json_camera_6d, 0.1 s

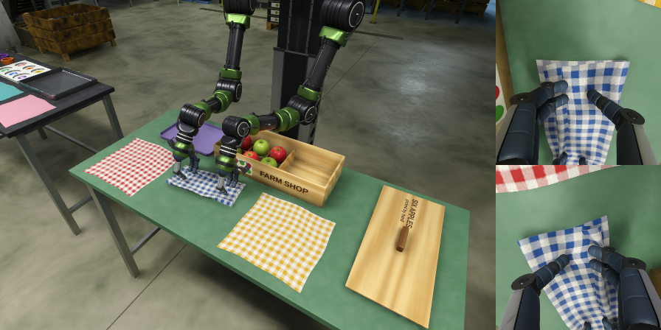R -238 32 1143, 0 77 64, 57 -53 63, 28, tips 0 -22 145, 12 23 146, -12 23 147. L -75 84 1079, -1 77 64, -48 56 -68, 27, tips 0 21 145, 12 -24 146, -12 -22 146. Base. Camera 772, 0 -77 -64
{"right": {"position": [-0.238, 0.032, 1.143], "rotation": [-0.820, -0.365, 0.441, 0.572, -0.528, 0.628], "gripper": 0.028, "thumb": [0.000, -0.022, 0.145], "index": [0.012, 0.023, 0.146], "middle": [-0.012, 0.023, 0.147]}, "left": {"position": [-0.075, 0.084, 1.079], "rotation": [0.880, 0.307, -0.364, -0.476, 0.558, -0.680], "gripper": 0.027, "thumb": [0.000, 0.021, 0.145], "index": [0.012, -0.024, 0.146], "middle": [-0.012, -0.022, 0.146]}, "base": [0.000, 0.000, 0.000]}

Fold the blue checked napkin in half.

{"right": {"position": [-0.236, 0.031, 1.147], "rotation": [-0.820, -0.365, 0.441, 0.572, -0.528, 0.628], "gripper": 0.048, "thumb": [0.000, -0.033, 0.146], "index": [0.012, 0.032, 0.147], "middle": [-0.012, 0.032, 0.147]}, "left": {"position": [-0.073, 0.082, 1.082], "rotation": [0.880, 0.306, -0.364, -0.476, 0.558, -0.680], "gripper": 0.039, "thumb": [0.000, 0.026, 0.145], "index": [0.012, -0.030, 0.146], "middle": [-0.012, -0.029, 0.146]}, "base": [0.000, 0.000, 0.000]}
